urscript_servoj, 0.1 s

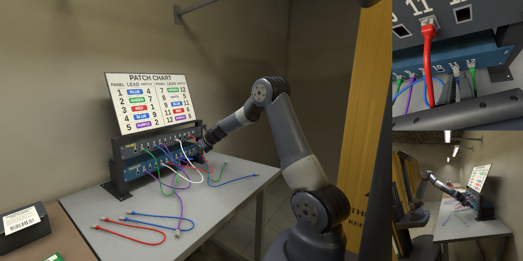R joints 20 36 80 49 26 -64, 676 -144 942, 74 9 -66, 11 -99 0, 10. Torso joints 404. Base. Camera -25 585 1298, 66 -71 -22, -74 -68 -3
servoj([0.3488, 0.6369, 1.4041, 0.8605, 0.4572, -1.1243])
rq_move(231)
set_torso([0.404])
set_base([0.000, 0.000, 0.0000])

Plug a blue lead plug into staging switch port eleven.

servoj([0.3225, 0.6381, 1.3659, 0.6606, 0.4645, -0.8860])
rq_move(255)
set_base([0.000, 0.000, -0.0001])
